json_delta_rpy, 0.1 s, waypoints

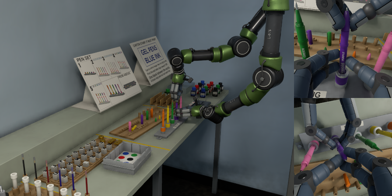R 541 78 989, 3 19 -98, 10 98 19, 0, tips 0 -8 144, 12 10 147, -12 1 144. L 529 79 924, 98 -1 -17, -1 -100 0, 7, tips 0 12 146, 12 -12 146, -12 -11 147. Base. Camera -95 1711 1545, 42 -85 -30, -90 -44 0

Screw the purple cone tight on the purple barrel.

{"right": {"position": {"x": -7.0, "y": -4.2, "z": 0.1}, "rotation": {"roll": 8.1, "pitch": 0.1, "yaw": -59.7}, "thumb": {"thumb_x": 0.0, "thumb_y": 10.7, "thumb_z": -5.3}, "index": {"index_x": 0.0, "index_y": -13.4, "index_z": -6.0}, "middle": {"middle_x": 0.0, "middle_y": -3.2, "middle_z": -2.0}}, "left": {"position": {"x": -0.3, "y": -0.3, "z": 0.2}, "rotation": {"roll": 0.0, "pitch": -0.3, "yaw": 0.3}, "grip": 0.00, "thumb": {"thumb_x": 0.0, "thumb_y": -4.2, "thumb_z": -1.8}, "index": {"index_x": 0.0, "index_y": 3.5, "index_z": -0.5}, "middle": {"middle_x": 0.0, "middle_y": 3.3, "middle_z": -1.3}}, "base": {"forward": -0.2, "left": -0.1, "turn_left": 0.0}}
